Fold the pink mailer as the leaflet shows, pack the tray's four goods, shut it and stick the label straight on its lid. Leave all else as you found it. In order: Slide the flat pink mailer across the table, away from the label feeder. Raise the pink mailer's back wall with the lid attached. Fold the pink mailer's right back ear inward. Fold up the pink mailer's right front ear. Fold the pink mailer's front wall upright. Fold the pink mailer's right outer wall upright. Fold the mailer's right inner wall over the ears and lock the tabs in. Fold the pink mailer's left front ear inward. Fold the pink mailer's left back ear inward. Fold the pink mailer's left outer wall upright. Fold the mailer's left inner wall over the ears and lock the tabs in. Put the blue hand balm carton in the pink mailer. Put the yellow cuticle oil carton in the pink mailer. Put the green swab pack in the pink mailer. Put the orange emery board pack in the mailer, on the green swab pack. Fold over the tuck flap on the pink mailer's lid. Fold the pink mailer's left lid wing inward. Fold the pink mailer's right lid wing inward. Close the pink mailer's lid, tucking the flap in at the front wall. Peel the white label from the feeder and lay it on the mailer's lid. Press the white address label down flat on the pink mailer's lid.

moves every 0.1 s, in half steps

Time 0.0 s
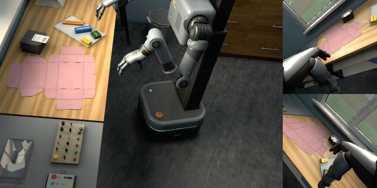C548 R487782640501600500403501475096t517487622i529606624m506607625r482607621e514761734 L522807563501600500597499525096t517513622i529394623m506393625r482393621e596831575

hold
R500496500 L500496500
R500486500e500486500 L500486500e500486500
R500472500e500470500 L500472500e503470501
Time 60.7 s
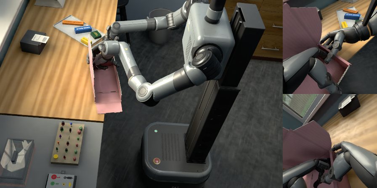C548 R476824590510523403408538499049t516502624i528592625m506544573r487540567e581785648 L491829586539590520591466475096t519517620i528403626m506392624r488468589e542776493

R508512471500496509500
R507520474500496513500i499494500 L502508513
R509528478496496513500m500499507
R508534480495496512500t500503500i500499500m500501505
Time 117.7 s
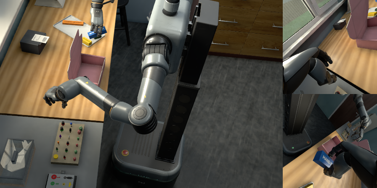C548 R472798619488599507516509402016t517523624i525567625m506544569r487541562e550744683 L442809496506600507581500442039t516481624i526426625m506426625r485425621e533743432

R510510360504512480500
R507522362500516496500
R500526363496518506500t502504499i499495499
R494528364492522515500
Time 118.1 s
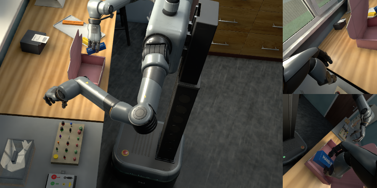C548 R473803589492599509504509401016t517523624i525567625m506544569r487541562e535756675 L442809496506600507581500442039t516481624i526426625m506426625r485425621e533743432

R486530370490526525500
R476526386485530537500e493564454
R471520403480532548500e522576451
R474532426480530546500
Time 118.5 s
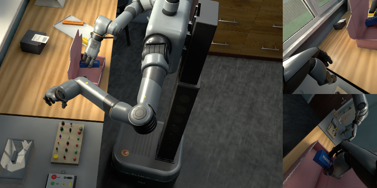C548 R467808565467594503481496402016t518523624i525567625m506544569r487541562e532771664 L442809496506600507581500442039t516481624i526426625m506426625r485425621e533743432

R482562455486522534500
R490588480492512520500
R497596499498502505500
R501586506
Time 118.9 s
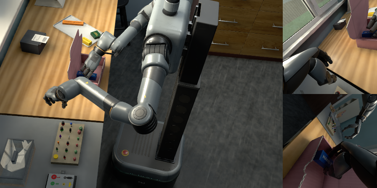C548 R465826561457590502475490404016t518523624i525567625m506544569r487541562e542783656 L442809496506600507581500442039t516481624i526426625m506426625r485425621e533743432

R501560506
R502534504
R501514502
hold
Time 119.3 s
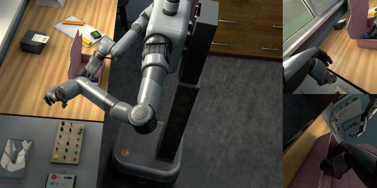C548 R465832561457590502475490404016t518523624i525567625m506544569r487541562e544785654 L442809496506600507581500442039t516481624i526426625m506426625r485425621e533743432

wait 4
R499500503
hold
hold
hold
Rt500502500i500498500
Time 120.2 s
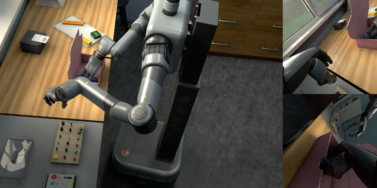C548 R465832562457590502475490404016t518523624i525567625m506544569r487541562e544785655 L442809496506600507581500442039t516481624i526426625m506426625r485425621e533743432

Rt500501500i500499500
Rt500499500i500501500
Rt500498500i500501500
Rt500497500i500502500
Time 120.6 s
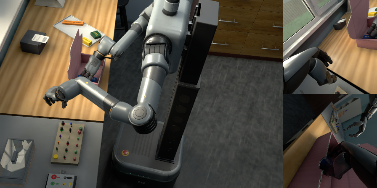C548 R465832562457590502475490404018t517521624i525569625m506544569r487541562e544785655 L442809496506600507581500442039t516481624i526426625m506426625r485425621e533743432

Rt500497500i500503500
Rt500493500i501509500m500500502r500500502
Rt500493500i501510500m500500504r500499503
Rm500500505r500499504
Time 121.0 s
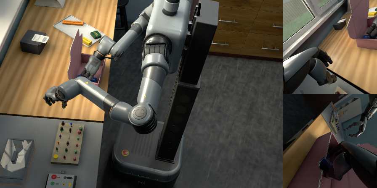C548 R465832562457590502475490404029t517515624i526577625m506544571r487541563e544785655 L442809496506600507581500442039t516481624i526426625m506426625r485425621e533743432

hold
Rm500500502r500500502
hold
R501494502
R500484504
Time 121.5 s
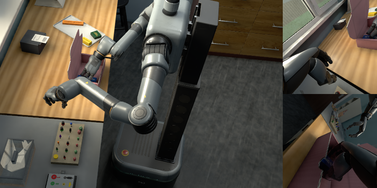C548 R465832562457590502475490404033t517513624i527580625m506544574r487540566e544785655 L442809496506600507581500442039t516481624i526426625m506426625r485425621e533743432

R500458509
R502416513504500498500
R501398533494500505500
R497414573467500523500
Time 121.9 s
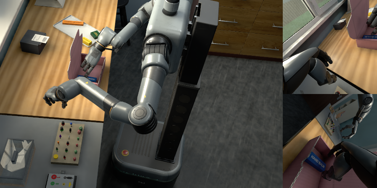C548 R465816566455589501475488404033t517513624i527580625m506544574r487540566e543779661 L442809496506600507581500442039t516481624i526426625m506426625r485425621e533743432

R499440606448500540500
R507464620448504544500
R514482625459510539500
R514494625480516523500
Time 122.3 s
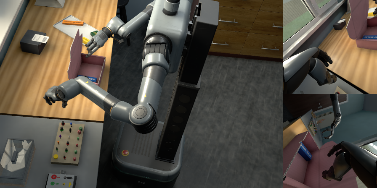C548 R465806590432569474481450416033t517513624i527580625m506544574r487540566e570765675 L442809496506600507581500442039t516481624i526426625m506426625r485425621e533743432

R512500626498522505500
R508502628510524493500
R502506629519526484500
R491518625524530472500
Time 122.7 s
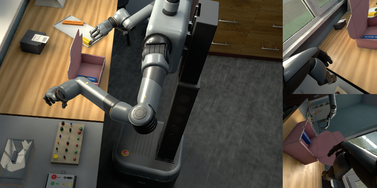C548 R467806617431572489466455418033t517513624i527580625m506544574r487540566e583752678 L442809496506600507581500442039t516481624i526426625m506426625r485425621e533743432

R474534614528532461500
R450552592528534450500e429486520
R433546576523532444500e397498518
R428504566512524445500e389482516
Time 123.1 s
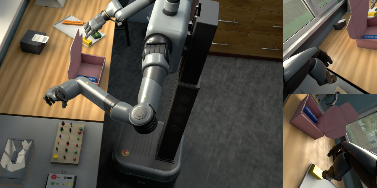C548 R459816639461590518437487424033t517513624i527580625m506544574r487540566e569748682 L442809496506600507581500442039t516481624i526426625m506426625r485425621e533743432

R438472554503514453500e402472509
R463474532501508470500
R485490514499506485500
hold
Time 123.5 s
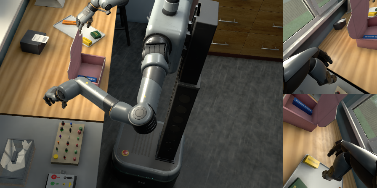C548 R450813647486597521430505429033t517513624i527580625m506544574r487540566e555744683 L442809496506600507581500442039t516481624i526426625m506426625r485425621e533743432

R498498501500500500500
hold
hold
R507526492t500504500i500496500
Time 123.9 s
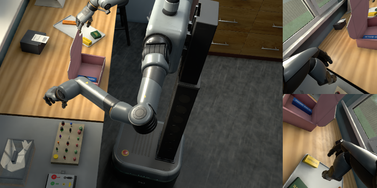C548 R450813647485597521430505429033t517513624i527580625m506544574r487540566e555744683 L442809496506600507581500442039t516481624i526426625m506426625r485425621e533743432

R513550487t500505500i500495500
R518560482t500505500i500495500
R519560479t499504500i499495500
R510560488t499504500i499494500
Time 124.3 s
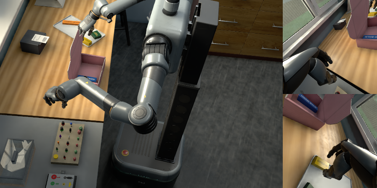C548 R454826643486597521430505429023t517518624i526573625m506544574r487540566e556751681 L442809496506600507581500442039t516481624i526426625m506426625r485425621e533743432

R502560499t500504500i500494500
R497536504t500504500i499494500
R499514503t500504500i499494500
Rt500505500i499495500
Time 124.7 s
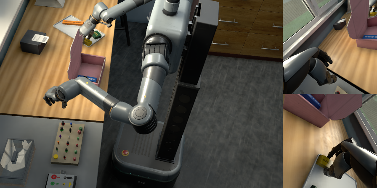C548 R453832643485597520430504428016t517523624i525566625m506544574r487540566e555756679 L442809496506600507581500442039t516481624i526426625m506426625r485425621e533743432

Rt500505500i499494500
Rt500505500i499493500
Rt500502500i499496499
R503506505t501503499i500495498m500500498r500500498
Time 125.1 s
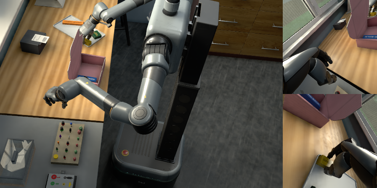C548 R453832643485597520430504428013t516525624i525565626m506544574r487540566e555756679 L442809496506600507581500442039t516481624i526426625m506426625r485425621e533743432

Rt501504499m500500497r500500497
R502498504
R502486504m500500498r500501498
R502464504
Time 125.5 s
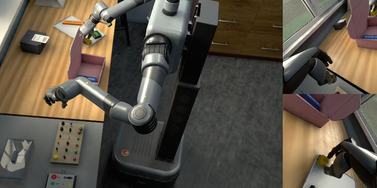C548 R453830643486597521430505429013t517525624i525565625m506544571r487541563e556755680 L442809496506600507581500442039t516481624i526426625m506426625r485425621e533743432

R500442500
R500420500
R500410500
R500440500
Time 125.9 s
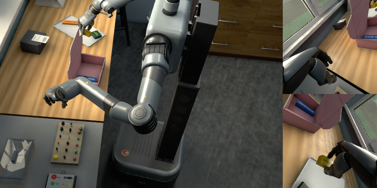C548 R453813643485597521430505429013t516525624i525565625m506544571r487541563e557746683 L442809496506600507581500442039t516481624i526426625m506426625r485425621e533743432

hold
R500498500
hold
R506498495498498496500
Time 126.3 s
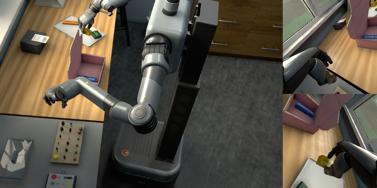C548 R454813643486597521430505429013t517525624i525565625m506544571r487541563e557744683 L442809496506600507581500442039t516481624i526426625m506426625r485425621e533743432

R538494469492484484500
R576490442486470471500
R593496422484458468500
R591504409488452468500
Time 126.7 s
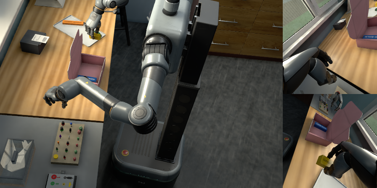C548 R470812630501599510451509413013t517525624i525565625m506544571r487541563e557739684 L442809496506600507581500442039t516481624i526426625m506426625r485425621e533743432

R566502391495444478500
R535492375501442488500
R492470374508462507500
R457458383514488527500
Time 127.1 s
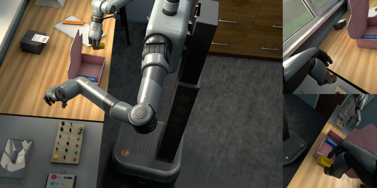C548 R473808604499599515481514403013t516525624i525565625m506544571r487541563e544748680 L442809496506600507581499442039t516481624i526426625m506426625r485425621e533743432

R454488382516504537500
R467528382514510538500
R485564420507508528500
R495586469
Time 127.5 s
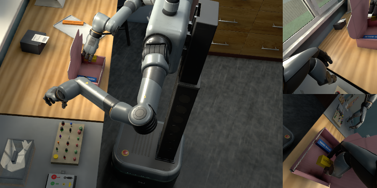C548 R467816584479595524473518405013t517525624i525565625m506544571r487541563e532763669 L442809496506600507581500442039t516481624i526426625m506426625r485425621e533743432

R501592497
R503584505
R502560504
R500538500
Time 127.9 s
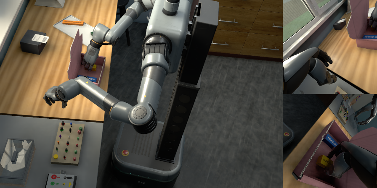C548 R467831585478595523473517405013t516525624i525565625m506544571r487541563e535770666 L442809496506600507581500442039t516481624i526426625m506426625r485425621e533743432

R502518499
hold
hold
hold
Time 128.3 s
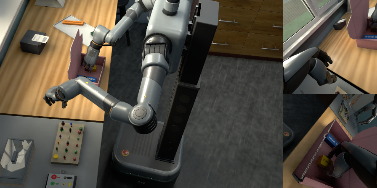C548 R467832584478595523473517405013t516524624i525564625m506544571r487541563e536771666 L442809496506600507581500442039t516481624i526426625m506426625r485425621e533743432

Rt501502500i500498500
Rt499500500i500499500
Rt500499500i500501500
Rt500499500i500502500
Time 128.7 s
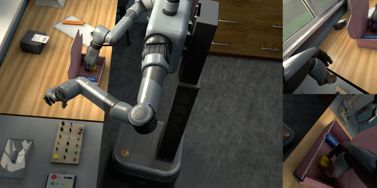C548 R467832584478595523473517405015t516522624i525565625m506544571r487541563e536771666 L442809496506600507581500442039t516481624i526426625m506426625r485425621e533743432

Rt500498500i500503500
Rt500497500i500503500
Rt501493500i501510500m500500502r500500501
Rt501489499i502518499m500500503r500499503
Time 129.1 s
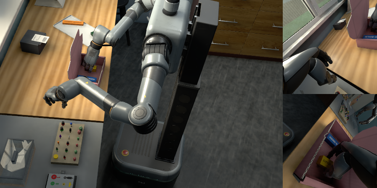C548 R467832585478595523473517405023t516517624i526571625m506544572r487541563e536771666 L442809496506600507581500442039t516481624i526426625m506426625r485425621e533743432

Rt501485499i503524498m500500503
Rt500486500i502527498
Rt500492500i502523498m500500501r500500501
Rt500495500i502517498r500500501
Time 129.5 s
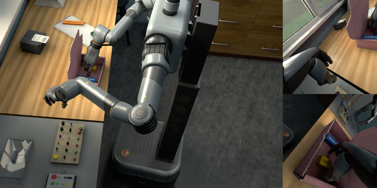C548 R467831584478595523473516405047t517506624i528595624m506544574r487540566e536771666 L442809496506600507581500442039t516481624i526426625m506426625r485425621e533743432

Rt500495499
Ri501506499
R501500502t499494499i500503500
R500492500i500501501
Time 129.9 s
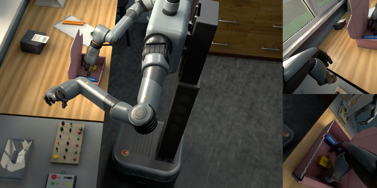C548 R467831584478595523473517405054t517502623i529601623m506544574r487540566e536771666 L442809496506600507581500442039t516481624i526426625m506426625r485425621e533743432

R496458488t499495500i500497501
R492410471504500504500t500499500i499491502
R512402485495504489500t500502500i499491501
R554430527476512456500
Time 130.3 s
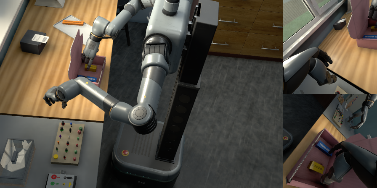C548 R469815581485597520472515405050t517501623i528592625m506544574r487540567e532767667 L442809496506600507581500442039t516481624i526426625m506426625r485425621e533743432

R566456574468516440500i500497500
R544472614477518449500
R519480631489522461500
R504488632499524471500
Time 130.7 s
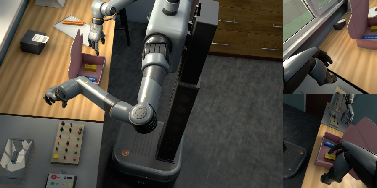C548 R478809605520598505462513408049t517502623i528590625m506544574r487540567e544752679 L442809496506600507581500442039t516481624i526426625m506426625r485425621e533743432

R494498631505528484500
R486506632512532496500
R475514629515536508500
R463524622518540518500
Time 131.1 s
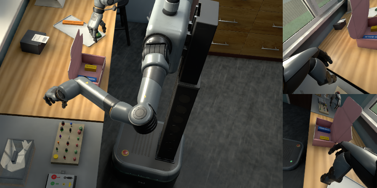C548 R474811633522597508441519422049t517502623i528590625m506544574r487540567e555740684 L442809496506600507581500442039t516481624i526426625m506426625r485425621e533743432

R453532616514540524500
R440536613510540529500
R453524611500538527500
R483502612487538522500
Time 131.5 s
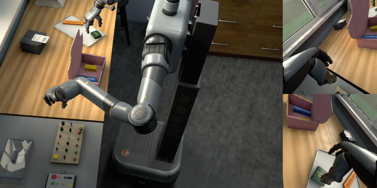C548 R464817658506600506418509444049t517502623i528590625m506544574r487540567e561738685 L442809496506600507581500442039t516481624i526426625m506426625r485425621e533743432

R502488593483532515500
R503492555491518509500
R499498521497508504500
R498500505
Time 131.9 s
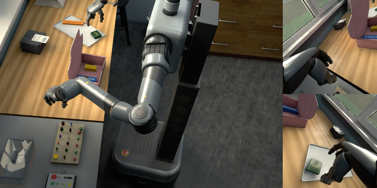C548 R464815668501600499411500455049t517502623i528590625m506544574r487540567e566733685 L442809496506600507581500442039t516481624i526426625m506426625r485425621e533743432

hold
hold
hold
hold
